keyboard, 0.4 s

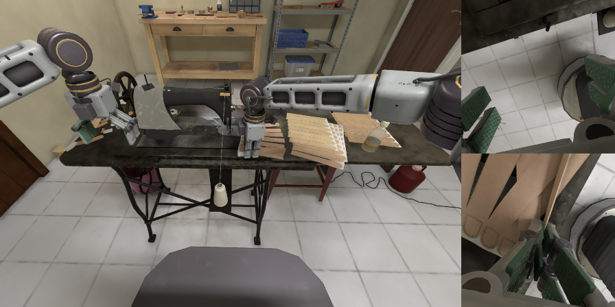R 75 475 512, 0 100 0, 9 0 -100, 2. L -333 342 426, 0 100 0, 100 0 -2, 112. Camera 1254, 0 68 73, 100 0 0

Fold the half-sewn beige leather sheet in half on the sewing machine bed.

R> r18 w1 z3
